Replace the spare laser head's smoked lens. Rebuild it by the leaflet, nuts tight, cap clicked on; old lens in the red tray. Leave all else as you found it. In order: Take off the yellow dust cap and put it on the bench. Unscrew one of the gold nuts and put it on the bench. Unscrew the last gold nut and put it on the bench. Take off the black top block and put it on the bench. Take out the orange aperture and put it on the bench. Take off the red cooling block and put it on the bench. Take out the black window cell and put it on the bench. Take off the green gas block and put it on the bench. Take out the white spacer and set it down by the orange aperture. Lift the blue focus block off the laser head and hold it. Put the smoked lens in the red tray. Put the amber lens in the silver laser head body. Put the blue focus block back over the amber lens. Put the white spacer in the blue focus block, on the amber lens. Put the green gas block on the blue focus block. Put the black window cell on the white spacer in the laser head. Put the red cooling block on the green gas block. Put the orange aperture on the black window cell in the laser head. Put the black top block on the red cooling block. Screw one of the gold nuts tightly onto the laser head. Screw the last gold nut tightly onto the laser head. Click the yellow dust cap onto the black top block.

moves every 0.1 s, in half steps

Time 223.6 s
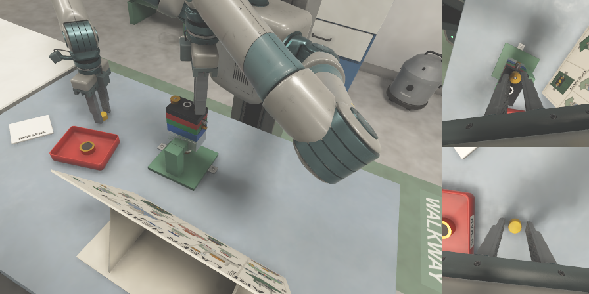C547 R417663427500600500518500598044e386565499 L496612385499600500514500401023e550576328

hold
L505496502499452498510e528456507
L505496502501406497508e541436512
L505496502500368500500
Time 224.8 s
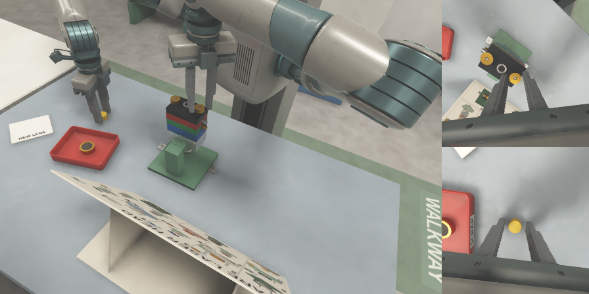C547 R417663427500600500518500598044e386565499 L496612385501600500591500542031e564552336

L501498502501362502500
L503498501498362501500
L503498501500360500500
L501498502500358500500e519450531
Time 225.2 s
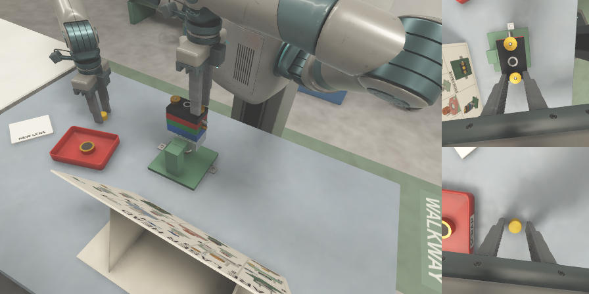C547 R417663427500600500518500598044e386565499 L496612385500600500533500594031e567546339

L501498502500356500500
L503496501498354501500
L503496501498354501500e520446542
L503498501498354501500
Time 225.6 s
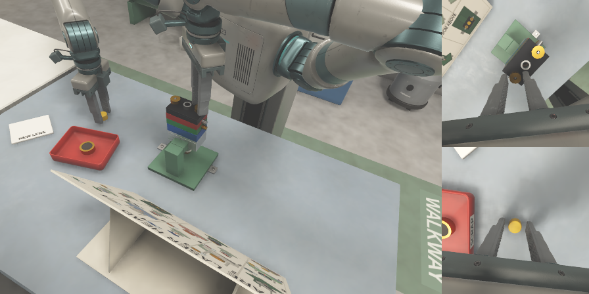C547 R417663427500600500518500598044e386565499 L496612385500600500452500588031e570537345

L501498502498354501500e515442550
L501498502500354500500
L501498502500356500500e512440558
L503498501500356500500
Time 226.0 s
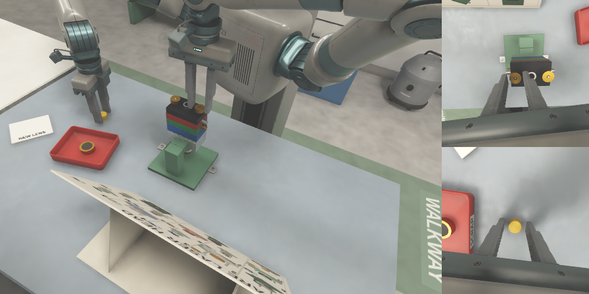C547 R417663427500600500518500598044e386565499 L496612385500600500403500523031e573527354

L503498501498356501500
L503498501498354501500
L503498501498358501500
L502498499500392500500
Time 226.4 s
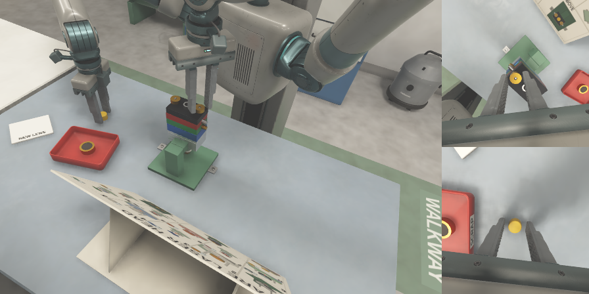C547 R417663427500600500518500598044e386565499 L496612385500600500417500444031e574517366

L501498502500440500469e496484520
L501498502500514500500e495530456
L503500501500578500500
L503500501500622500500
